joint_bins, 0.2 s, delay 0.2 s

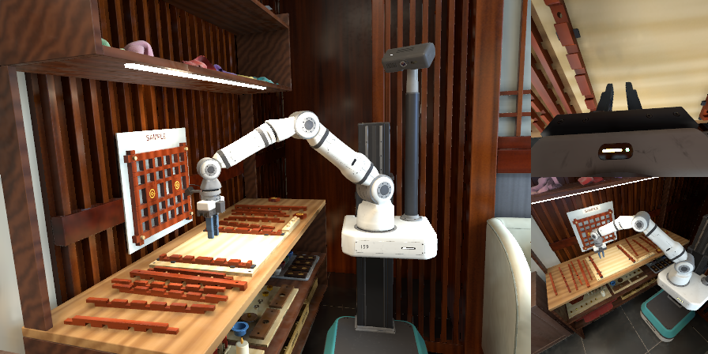R joints 56 44 72 0 64 41, 430 -541 72, 0 0 -100, -99 12 0, 22. Torso joints 401. Base. Camera 1608 -41 455, -96 -25 -15, -24 97 -5

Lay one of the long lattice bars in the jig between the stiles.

142 118 147 126 120 119 51 128 128 128 128
